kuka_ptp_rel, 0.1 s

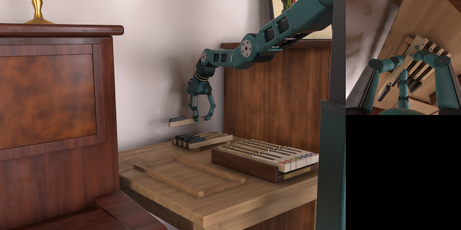R joints -23 59 31 8 -50 167, 667 263 92, 0 0 -100, -84 -54 -1, 28, tips 0 -9 152, 25 14 153, -25 14 153. Torso joints 670. Base. Camera -845 481 371, 98 -7 -17, -8 -100 -2

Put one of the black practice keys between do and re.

PTP_REL {A1 0.00, A2 -0.04, A3 0.05, A4 0.00, A5 0.00, A6 0.00}
GRIP(12.6)
SET_torso({t1 9.7})
